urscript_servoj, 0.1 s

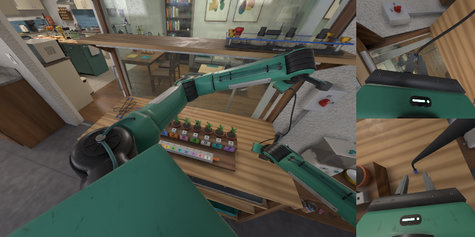R joints 72 14 -95 81 40 -52 59, 710 66 74, 56 28 -78, 44 -90 -1, 40. L joints 83 26 -64 88 39 -83 -54, 799 133 419, 78 2 -63, -60 30 -74, 11. Torso joints 767. Base. Head 51 43. Camera 110 65 683, 46 56 -69, 78 -63 0
servoj([1.2527, 0.2390, -1.6655, 1.4081, 0.7057, -0.9061, 1.0223]) # right
rq_move(163) # right
servoj([1.4562, 0.4574, -1.1216, 1.5338, 0.6863, -1.4522, -0.9507]) # left
rq_move(230) # left
set_torso([0.767])
set_base([0.000, 0.000, 0.0000])
set_head([0.8882, 0.7546])

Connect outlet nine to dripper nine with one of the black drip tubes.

servoj([1.2334, 0.1620, -1.6759, 1.2385, 0.7732, -0.8459, 0.9334]) # right
servoj([1.4562, 0.4583, -1.1211, 1.5374, 0.6863, -1.4538, -0.9491]) # left
rq_move(255) # left
set_base([0.000, 0.000, -0.0003])
set_head([0.8871, 0.7546])
